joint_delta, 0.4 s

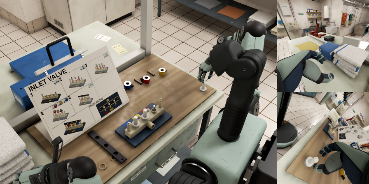R joints 160 41 -54 94 -46 -59 -96, 330 -477 88, 0 0 -100, 33 94 0, 34, tips 13 16 104, 20 63 105, 5 63 106, -8 34 56. L joints 167 81 52 115 84 17 14, 480 439 269, 63 -31 -71, -45 -89 0, 44, tips 13 -11 104, 19 -67 105, 5 -68 105, -8 -33 56. Torso joints 704. Camera -71 648 1060, 43 -59 -68, -81 -59 0

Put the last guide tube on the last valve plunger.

R495499501505500508493499t500500500i500500500r500499499 L500500500500500500500501t500500500i500500500m500500500r500500500
